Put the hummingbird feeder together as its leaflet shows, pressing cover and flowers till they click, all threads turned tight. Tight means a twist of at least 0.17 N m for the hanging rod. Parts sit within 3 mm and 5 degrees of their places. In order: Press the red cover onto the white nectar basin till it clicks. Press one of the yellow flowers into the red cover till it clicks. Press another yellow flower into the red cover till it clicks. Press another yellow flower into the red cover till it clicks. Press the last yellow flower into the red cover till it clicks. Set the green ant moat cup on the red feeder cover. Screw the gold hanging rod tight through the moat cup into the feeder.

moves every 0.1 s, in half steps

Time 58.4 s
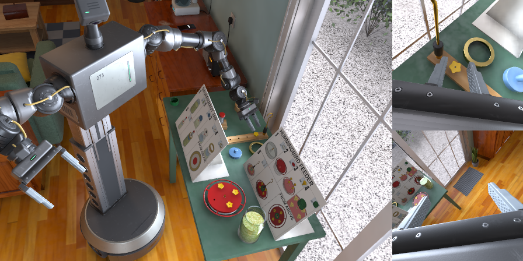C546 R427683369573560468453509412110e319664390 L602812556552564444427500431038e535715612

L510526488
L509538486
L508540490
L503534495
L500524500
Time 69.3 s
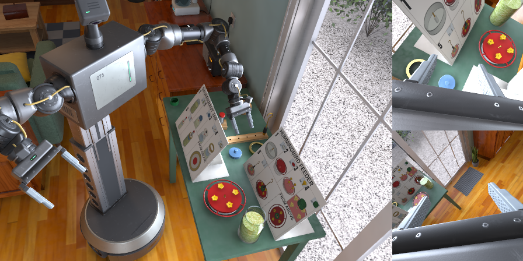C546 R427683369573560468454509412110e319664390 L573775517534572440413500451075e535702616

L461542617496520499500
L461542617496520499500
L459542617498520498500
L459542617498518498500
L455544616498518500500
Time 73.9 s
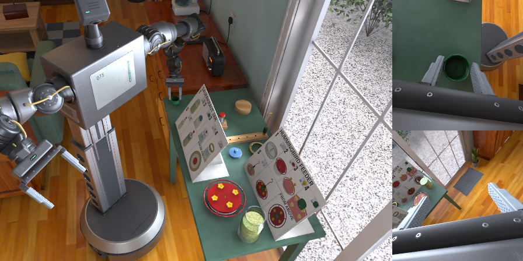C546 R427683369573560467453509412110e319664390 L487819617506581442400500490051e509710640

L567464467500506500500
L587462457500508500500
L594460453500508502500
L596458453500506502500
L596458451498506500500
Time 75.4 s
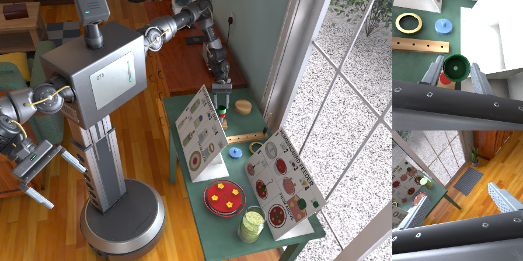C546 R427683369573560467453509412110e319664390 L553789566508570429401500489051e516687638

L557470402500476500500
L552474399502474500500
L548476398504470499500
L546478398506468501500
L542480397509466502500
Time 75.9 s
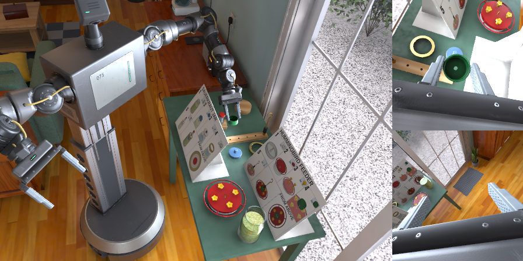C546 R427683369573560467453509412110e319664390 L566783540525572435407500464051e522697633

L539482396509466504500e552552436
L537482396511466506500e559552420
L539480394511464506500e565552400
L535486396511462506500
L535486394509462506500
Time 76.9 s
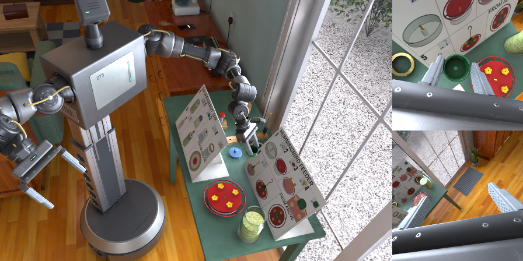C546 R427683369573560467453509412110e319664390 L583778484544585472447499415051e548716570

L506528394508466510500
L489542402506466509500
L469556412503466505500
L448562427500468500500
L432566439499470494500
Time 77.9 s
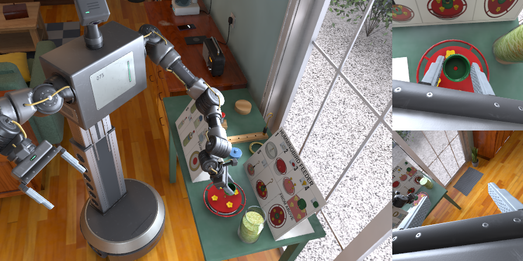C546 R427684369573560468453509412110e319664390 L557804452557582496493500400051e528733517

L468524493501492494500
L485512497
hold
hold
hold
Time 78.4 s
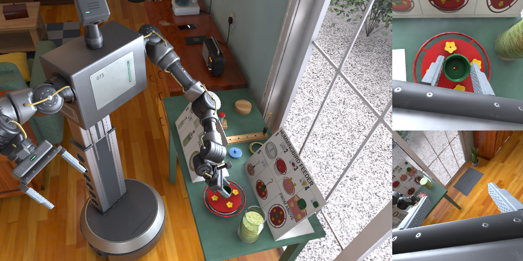C546 R427683369573560468453509412110e319664390 L554807451559581498495500400051e524735514

L500508500
L500516500
L500520502
L500520502
L500520502
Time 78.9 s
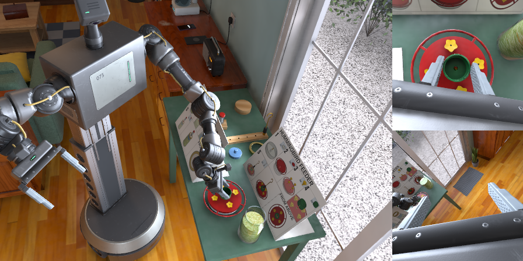C546 R427683369573560468453509412110e319664390 L554811451559581498495501400051e524736514

L500518500
L500518500
L500516500
hold
hold
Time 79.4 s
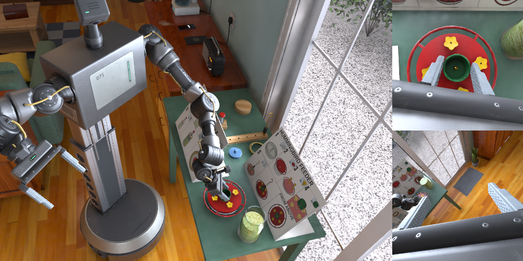C546 R427683369573560468453509412110e319664390 L554814451559581497495500400051e523737514

hold
L500502500500498500513
hold
hold
hold
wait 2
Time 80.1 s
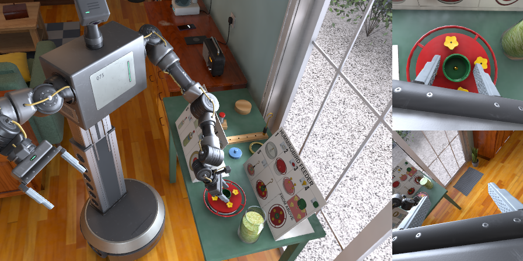C546 R427683369573560468453509412110e319664390 L554815451559581498496500400064e523737514

R496518501502494502460e499524494 L494482501
R492540500503488505460e494538493 L492460502500504500466
R492562500506480509460e486532503 L502442500500514502500
R490580502506474511500e476508521 L516430501500526502500
R499592506506470511460e483502516 L531418502500538502500
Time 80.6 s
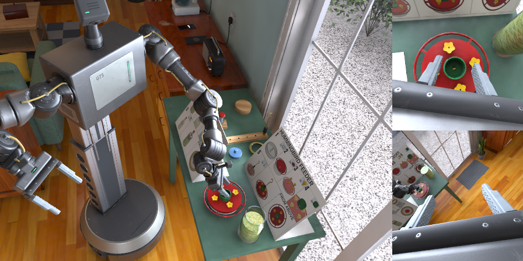C546 R425696369573565480465510407081e317670391 L554804451558581492486500401050e528734518

R524602515504464507460e508516490 L546402503500552502500
R552608524501462504460e532540460 L559390506500564502500
R573604525500462498460 L562388513500566502500
R586592529501466494473 L559396528503558505500
R594582531500470492500 L554414560506544507500
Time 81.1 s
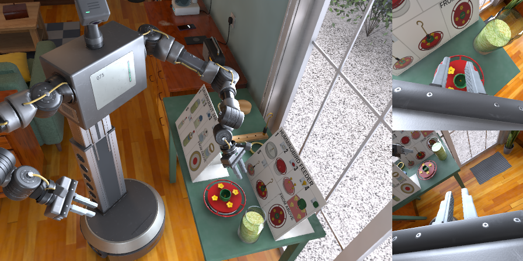C546 R439722374575566505497511401011e326681381 L568777455545582466440500420030e546716539

R600574536500472492500 L547438594506524511500
R600570540500476492500 L535474619509500512500e524454595
R601568542500480492500 L528500631511480514500e520446584
R599570542499484494500 L519522637511468514500e514444577
R597572543500490498500 L513534638512460516500e507456572
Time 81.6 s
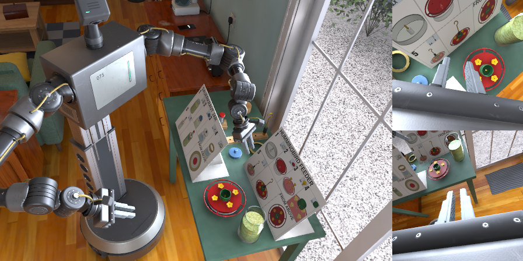C546 R465741385576561522519511402011e350705370 L576771484537589473441500419030e552703563

R595570545500494500500 L509540637510456516500e502466567
R594570550500498502500 L508540635508454517500e498476566
R595570551501502504500 L506542636508454517500e494486569
R595570553499506506500 L504538636506450517500e489496572
R591572554500510508500 L504538636504440518500e486504568
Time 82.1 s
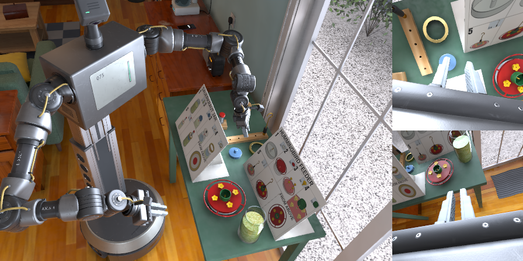C546 R490760398574563524521512403011e378724371 L578781519530595493479500402030e551698581

R591570552500512508500 L503534632502430518500e485496565
R591572552500514508500 L504528624499420516500e486492552
R590572550500514508500 L505520609497412515500e487496544
R590574548501516506500 L501514594497408513500e489492535
R590574546501516504500 L502508579494408511500e490488531
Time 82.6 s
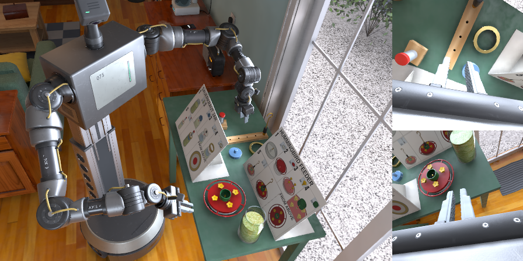C546 R515779412572568516510514401011e405738382 L579788550515599508551500414030e547697595

R589576544501516504500 L504504567493410508500e490494529
R589576543500518502500 L502500557493408506500e491500524
R588578541500520498500 L502498549495408505500
R582576538500518498500 L505496542493408504500
R574568531500516498500 L508494537492408502500
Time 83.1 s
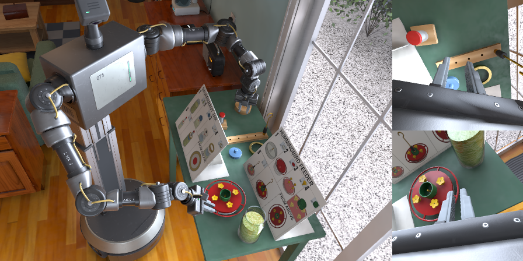C546 R538800424572569507496514401011e426748401 L580788565502600508598500480030e544696602

R560552522499514496500 L513492530494408499500
R540536514499512496500 L517490523494406499500
R521520504 L522490518496406499500
L531488510496408499500
L539486502497408497500e509492484
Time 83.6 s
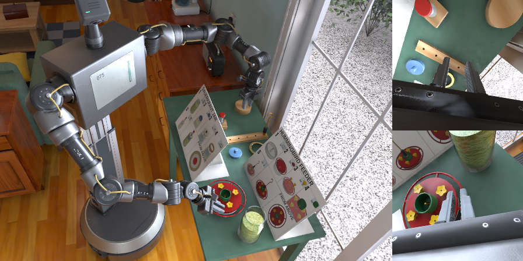C546 R547808428574568501489514402011e434750411 L585786571498600502580500560030e543697605

R499500496500502500500 L549484492497408497500e518480468
L561482481499408496500e525474446
L575480470500408498500e533476415
L583478460500414498500e536486390
L579478457502430498500e529496377
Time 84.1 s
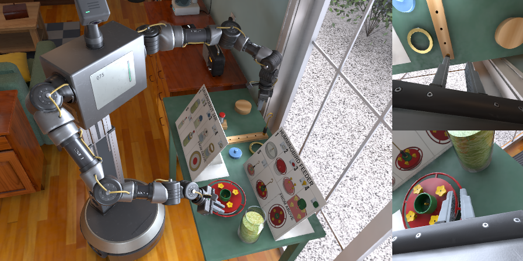C546 R547808428574568500488514402011e434750411 L602781565499600499510501600030e550692587

L567484459502444500500e519506359
L551488469502458500500e511514369
L536488478502472498500e503524391
L518494490502486498500e497522437
L507496496
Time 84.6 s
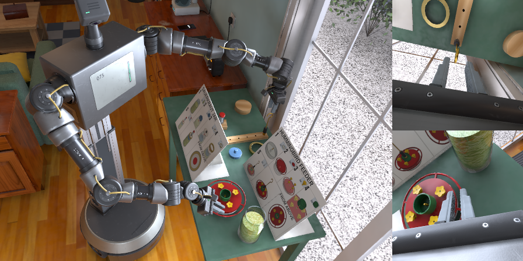C546 R547809427574568501488514402011e434750411 L614778558500600500475500597030e553696558

hold
hold
R506516499 L500520500
R513532495 L498538498
R518542496500498500500 L500552498
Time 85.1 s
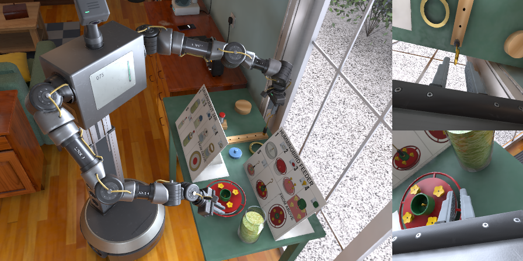C546 R549812427574568501488514402011e436750413 L614782558500600500475500597030e552699557

R516540499 L502556500
R509536502 L500558500
R504528501 L500554502
R500524502 L500540500
R500520502 L498526498
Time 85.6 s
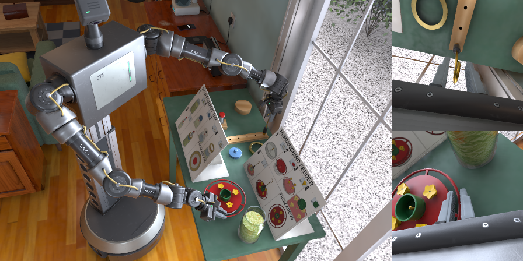C546 R551820427574568501489514402011e441750420 L614796558499600500476499597030e550709555

R500512502 L500512498
R500504500
hold
hold
R500498500500500500489 L500498500500500500470
hold
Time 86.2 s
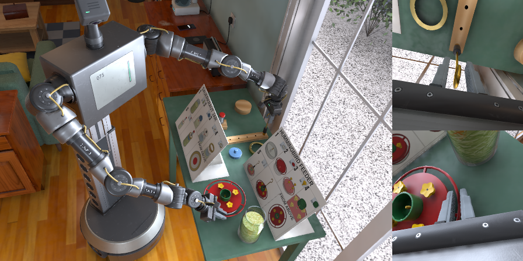C546 R551822428574568501489514402011e442750422 L614797558500600500476500597030e550711555

L500500500
hold
hold
hold
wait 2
L498484500
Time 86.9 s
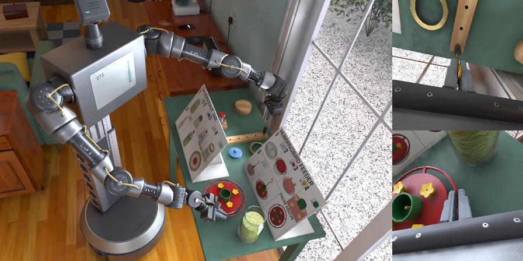C546 R551822428574568501489514402005e442750422 L614797558500600500476500597005e550711555

L498468500
R498500500 L497454495
L489452488500502500500
L476462472500506500500e510452539
L465472460500510502500e510446567
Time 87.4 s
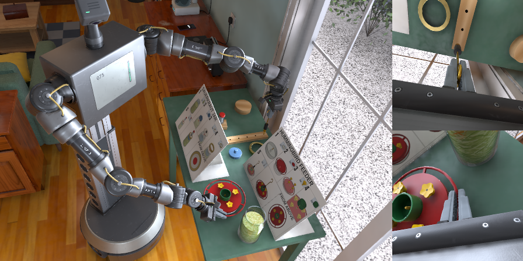C546 R551822428574568501489514402005e442750422 L612788555500600500477500597005e552702558

L463474451498514500500
L455476440498520500500
L448476427498528500500
L442478420500532502500e498474511
L440480419500534502500e499472496
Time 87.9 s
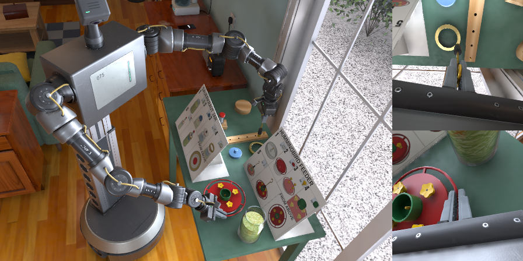C546 R551822428574568501489514402005e442751421 L600782539500600500498500600005e553693571

L440484419500536502500e501478484
L442484420498536500500e504482479
Re498500500 L444486418498536500500e501484467
L446490417500532500500e503478456
L447492415500530502500e498480443
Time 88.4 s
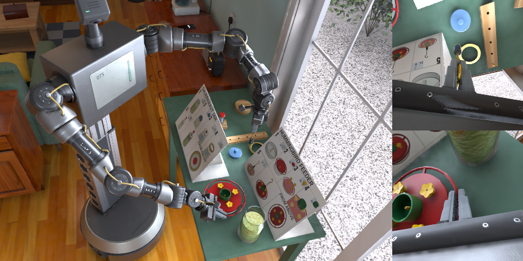C546 R551822428574568501489514402005e441751421 L585779518500600500529500596005e553687564

L450490408500528502500
L452496410500526500500
L455500411500526500500
L459500411500524500500
L458502409498520500500
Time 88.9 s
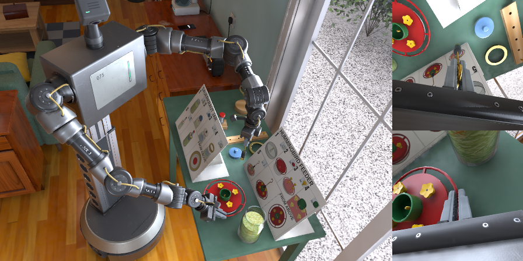C546 R551822428574568501489514402005e441751421 L573777494500600500551500586005e552686546

L458504409498518500500e481498422
L458506409500518500500
L458506409500518500500
L455508411500516500500
L453510412500512498500
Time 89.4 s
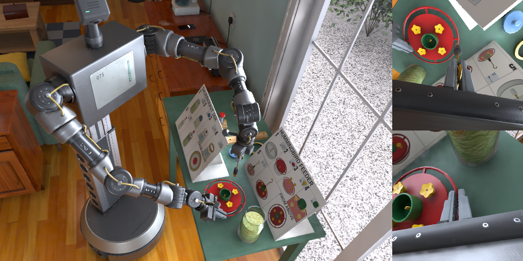C546 R551822428574568501489514402005e442750422 L563779470499600500564500577005e545688524

L451512414500510498500
L455516424500508500500
L464520438500506500500
L478522462
L490524484
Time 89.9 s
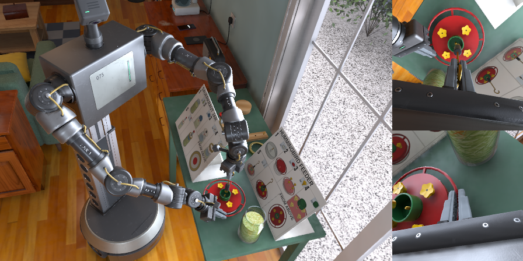C546 R551822428574568501489514402005e442750422 L552784452500600501569500572005e534693506

L500516498498502500500
L500506500
L500500500500500500500
hold
hold
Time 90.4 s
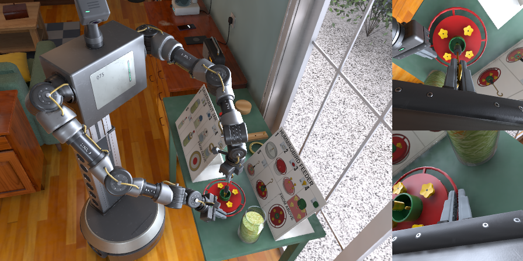C546 R551822428574568501489514402005e442750422 L552786452500600500569500572005e534694505

hold
L500502500
L498506500
L496508501
L498510500
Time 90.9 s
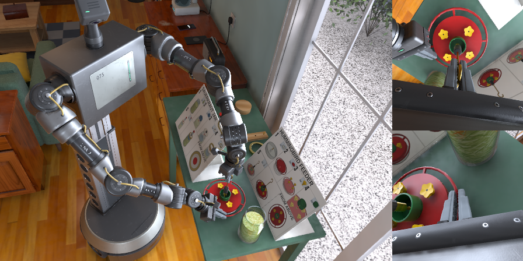C546 R551822428574568501489514402005e442750422 L552787452500600500569500572005e533695505

L500512500
L500512500
L500510500
L500508500
L500506500
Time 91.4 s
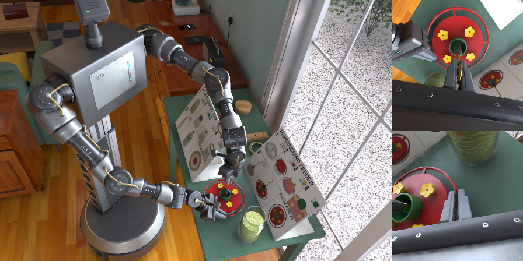C546 R551822428574567501489514402005e442750422 L552790452500600500569500572005e533697505

L500500500
hold
hold
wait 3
L500500500500548500500
L500500500500596500500
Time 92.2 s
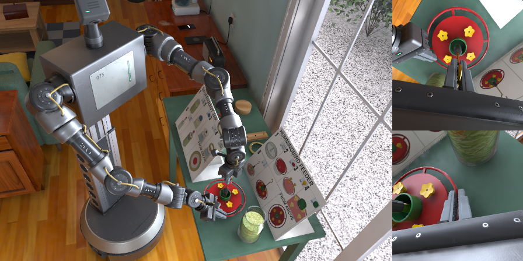C546 R551822428574568501489514402005e442750422 L552790452500600500577500563005e533697505

L500500500500618500500
L500500500500618500500
L500500500500620500500
L500500500500618500500
L500500500500620500500e500498498
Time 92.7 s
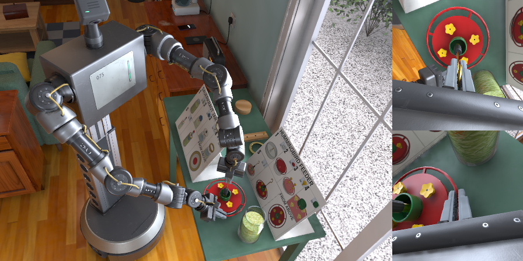C546 R551822428574568501489514402005e442750422 L552790452500600500593500462005e532691503

L500500500500620500500e500504502
L500500500500618500500e500502502
L500500500500618500500e498498500
L500500500500620500500e500498498
L500500500500620500500e498500502
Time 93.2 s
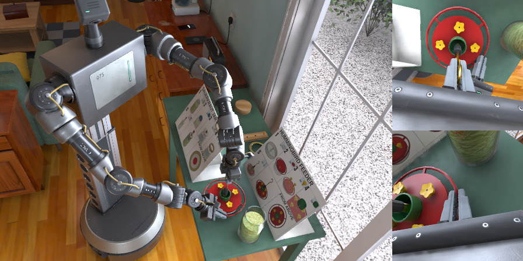C546 R551822428574568501489514402005e442750422 L552790452500600500510500401005e532691503

L500500500500620500500e500504502
L500500500500618500500e500500502
L500500500500620500500e500500500
L500500500500620500500e500496498
L500500500500620500500e498496500
